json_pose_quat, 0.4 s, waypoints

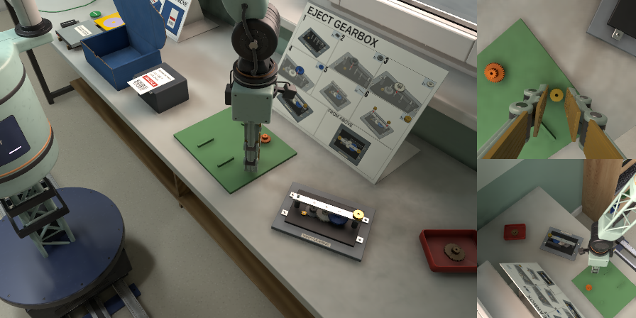R 544 464 45, 0 0 -100, 67 -74 0, 29. Camera 1051 0 757, -53 44 -72, 64 77 0
{"arm": {"position": [0.544, 0.464, 0.045], "rotation": [0.001, 0.934, 0.358, -0.001], "gripper": 0.029}}

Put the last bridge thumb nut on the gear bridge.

{"arm": {"position": [0.544, 0.464, 0.036], "rotation": [0.000, 0.934, 0.358, 0.000]}}
